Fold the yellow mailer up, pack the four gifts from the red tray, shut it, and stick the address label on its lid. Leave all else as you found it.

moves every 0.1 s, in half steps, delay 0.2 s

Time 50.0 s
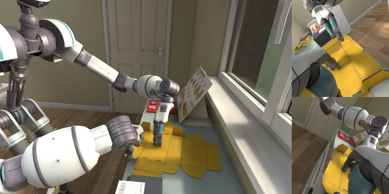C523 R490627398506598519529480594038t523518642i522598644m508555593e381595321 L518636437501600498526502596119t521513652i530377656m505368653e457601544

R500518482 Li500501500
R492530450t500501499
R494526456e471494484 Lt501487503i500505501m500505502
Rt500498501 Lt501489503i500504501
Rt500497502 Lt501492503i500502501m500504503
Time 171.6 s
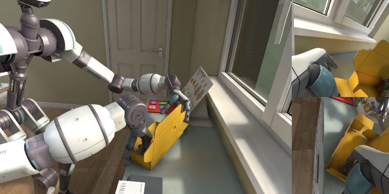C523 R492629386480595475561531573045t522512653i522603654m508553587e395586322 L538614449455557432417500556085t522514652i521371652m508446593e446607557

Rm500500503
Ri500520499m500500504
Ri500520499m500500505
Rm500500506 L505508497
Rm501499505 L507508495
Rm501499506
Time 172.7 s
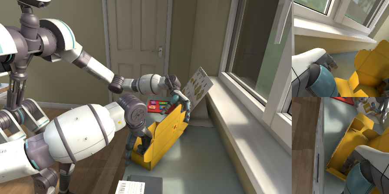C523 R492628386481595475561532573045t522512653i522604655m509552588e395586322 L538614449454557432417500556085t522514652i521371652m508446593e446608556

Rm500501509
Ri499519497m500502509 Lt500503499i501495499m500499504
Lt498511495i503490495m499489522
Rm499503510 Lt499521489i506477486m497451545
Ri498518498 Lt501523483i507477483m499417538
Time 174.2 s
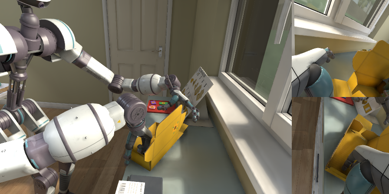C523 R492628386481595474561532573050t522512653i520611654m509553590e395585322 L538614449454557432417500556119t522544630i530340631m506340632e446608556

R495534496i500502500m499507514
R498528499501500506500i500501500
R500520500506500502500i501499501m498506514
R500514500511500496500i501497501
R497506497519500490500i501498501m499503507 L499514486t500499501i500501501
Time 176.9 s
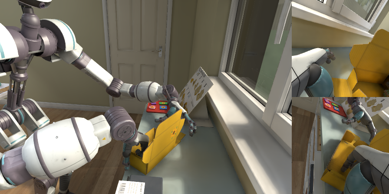C523 R492632387495600493564509576046t522512653i522603654m508555593e382590318 L532629437453557432418500557119t521540633i530344634m506344636e443613551

R497522497 L452516442t500495504i500505504m500505504
R498522499i500501500 L466508456t500495503i500506505m500506504
Ri500502500 L485502474t500492504i500506504m500506504
L495500488t500491505i500506505m500506505
R497520497496500505500i500503501 L498496496t500500502i500505504
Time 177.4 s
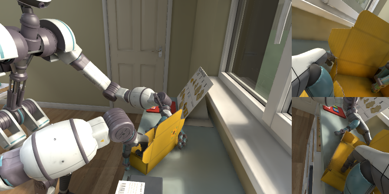C523 R492633387496600495564506576046t522512653i521602654m508555593e381591318 L520633422453557433418500557119t521532641i530353642m506353643e438619546

L497494495t500508495i501506504m500505504
Ri500504501 L496494492i501502501m500505503
L496494492m500506504
Ri500505501 L495494493501502498500m500505503
L495494493m500505503
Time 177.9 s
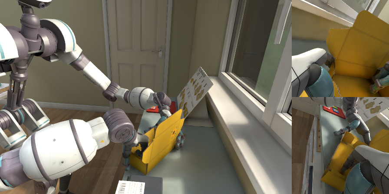C523 R492632387497600495564506577046t522512653i521602654m508555593e380591318 L519632421453557432418499557119t521536639i528357646m506361649e438619546

R498522499i500506501 Lm500506503
Lm500505503
Ri500507500 L497498495m500505502
Lm500505501
Ri500508500 Lt501497502i503505502m500502500
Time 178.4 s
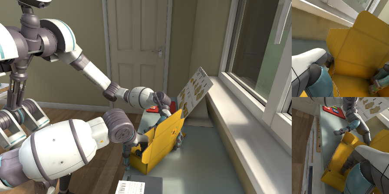C523 R492632387497600496564505577045t522512653i521601655m508555593e380591318 L519632421453557432417498556119t521537638i527356645m506368654e438619546

Lt501488507i502511505m500506501
Ri500509500 Lt501479510i502517506m500510501
Lt500479509i502518506m500512501
Ri500510500 Lt501485505i502520507m500516500
L495500493t501485504i502516506m500516500
Ri500511500 Lt502486503i502514506m500517500
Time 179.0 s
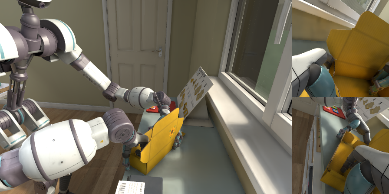C523 R492632387497600496564505577045t522512653i522601654m508555593e380591318 L519631421453556432417499556119t520519648i527369649m506374655e438619546

Ri499512500 Lt501482504i502518506m500522498
Lt501481504
Ri499513499 L497502495i502520505
Ri499513499 L500502497t500482503m500521499
Lm500522499
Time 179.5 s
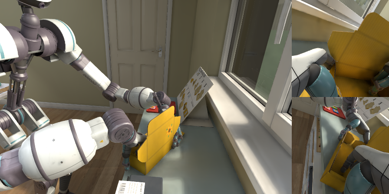C523 R492632387497600496564505577045t522512653i522601654m508555593e380591318 L519631422453556431417500556117t521511651i527370653m506378655e437619546

R500522500i498513500 L500502497
R500506500i498513500 Lt499483502
R500486500
R504482501495498503500 L499502502506500499500
R510486500496494502500i501497500 L498502509503494500500
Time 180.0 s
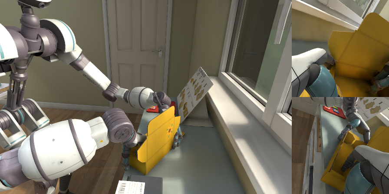C523 R492632387496600495564506577050t522512653i521610654m508555593e380591318 L519631422453556432418501557119t522512652i528367652m507377656e437619546

R509496502499490502500i501490500 L496502515503490500500
R510500503499486502500i501490500 L493502518503488500500t497485502m499524499
R515500504500484500500 L495502519503486500500
R517502504500484500500 L493504521503484500500
R519500502500484500500i500499500 L492504522503482500500
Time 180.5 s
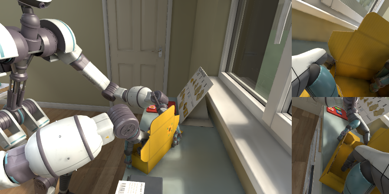C523 R494629387495600493558509581048t522512653i521606654m508555593e384590319 L519631424458556429414500551119t523512652i529367652m507376656e435620549

R519500502500482500500 L491502524503480500500e471504535
R519500505500480500500 L489502522501480498500
R519502505499480502500 L489500522501480498500
R521502507499480502500 L491502521503480500500
R522500508500480500500 L489502520503480500500
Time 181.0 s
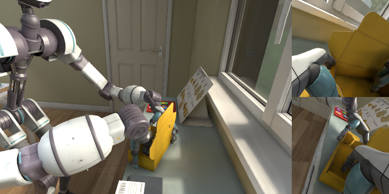C523 R499629388497600492544508590047t522512653i521604654m508555593e391589322 L517631429470556423407500537119t523512652i529367652m507377656e427622557

R519502508500482500500 L489504520503482500500
R519500508500484500500 L490502518503482500500
R518500507500484500500 L492502516503484500500
R516500506500486500500 L491502514503484500500
R515502504500488500500 L493504512503486500500
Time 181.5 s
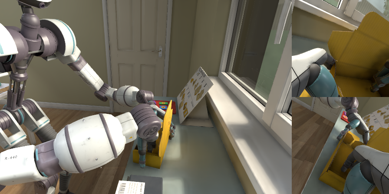C523 R504629390498600492529509595047t522512653i521604654m508555593e399589326 L515631434483557419402500521119t523512652i529367652m507377656e418626560

R512500505500490500500 L492502509503488500500
R507502504500492500500 L496500507
hold
hold
R500500500
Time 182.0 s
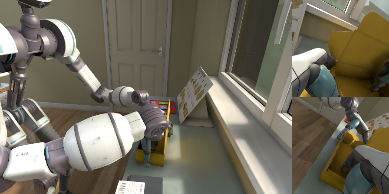C523 R507630391499600492519508598047t522512653i521604654m508555593e404588329 L514631437490557418401500512119t523512652i529367652m507377656e410629560

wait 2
R490492484500504500500e487490484
R481486469500506500500
R480486458
R486500457
R494510472
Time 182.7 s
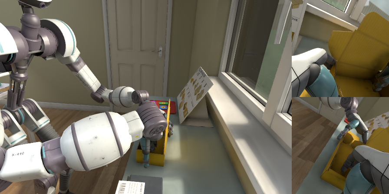C523 R505628389499600491521509597047t522512653i521604654m508555593e402586327 L514631437490557418401500512119t523512652i529367652m507377656e410629560

R498520483
R499532492
R499540494m500499501
R500546497
R501552498
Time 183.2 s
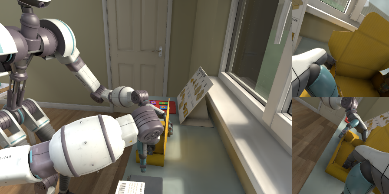C523 R503628383500600493522507597047t522512653i521604654m508555591e398586324 L513631436491557418401501512119t523512652i529367652m507377656e410629559

hold
R499550494495502509500
hold
hold
R498548490m500500508
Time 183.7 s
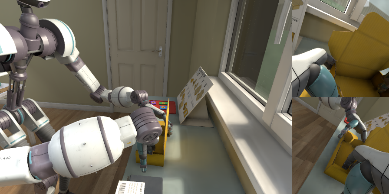C523 R504628384502600494522505597046t522512653i521604654m509553587e398587325 L513631436492557418401501511119t523512652i529367652m507377656e410630559

R498534493492500509500m500500509
R495510496491498511500m500501509
R496482499m500502509
R497456500494500508500m500503508
R500434497497500503500m500502504
R497426487503500500500m500500497e507466485
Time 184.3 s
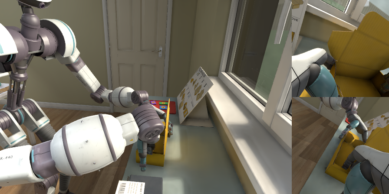C523 R503626384499600491521509597047t522512653i521604654m509554596e399586324 L514631437491557418401501512119t523512652i529367652m507377656e410630560

R491444477509506502500t500502496i501496494m500499495
R482470465516518508500t501506490i502492489
R480496458521528512500t502510483i503491484
R484504456523532513500t502509484i502491487
R493504458521532512500t501505490i501497493
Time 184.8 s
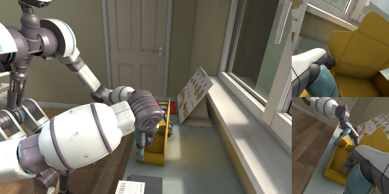C523 R500613379495600499529503596038t523517647i523597645m509554594e397581320 L514631437490557418401500512119t523512652i529367652m507377656e410629560

R503506458521530512500t500505496i500497498
R512506461521530512500i500499499m500500499
R519506461521532512500t500507498i501494498m500500497 L501504498
R524506465521532512500t500499500i500498500m500501500
R526506472521532512500t501500500i500499500
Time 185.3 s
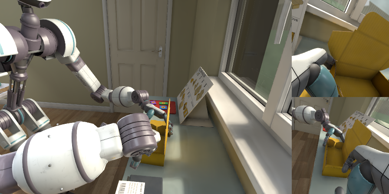C523 R500613370487597520554490584025t524527633i525590635m509554593e389583317 L514631437490557418401500512119t523512652i529367652m507377656e410629560

R528504479520530511500t500499501i500502501m500500501
R530502483520530511500i500501500
R531502487521532512500e497508503
R536504491521532512500
R541502495520532511500
